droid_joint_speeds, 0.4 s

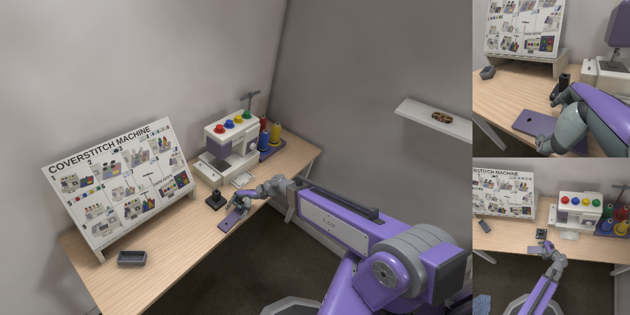R joints 29 62 45 61 -57 -47, 569 -84 42, 1 64 -77, 100 -1 0, 35, tips 15 10 122, 15 85 123, 6 37 87, -8 32 78, -18 32 70. Torso joints 694. Base. Camera 233 463 921, 41 -63 -66, -79 -61 8

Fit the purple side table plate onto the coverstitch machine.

[0.01, -0.12, 0.023, 0.10, 0.07, -0.14, 0.63, 0.001, 0.004, 0.000, 0.001, -0.004, 0.000, 0.000, 0.000, 0.000, 0.000, 0.000, 0.000, 0.000, 0.000, 0.000, 0.000, 0.000, 0.000, 0.000]
